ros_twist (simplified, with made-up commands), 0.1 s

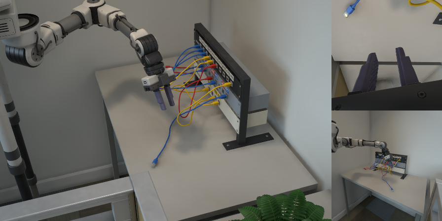R 676 -215 212, 16 -42 -89, 94 35 0, 28. Base. Camera 298 -1448 1111, 23 78 -58, 95 -31 -4

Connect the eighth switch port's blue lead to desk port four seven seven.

twist: {linear: {x: -0.103, y: -0.064, z: -0.056}, angular: {x: 0.19, y: 0.04, z: -1.04}}
gripper: {position: 0.028}
cmd_vel: {linear: {x: 0.000, y: 0.000}, angular: {z: 0.00}}
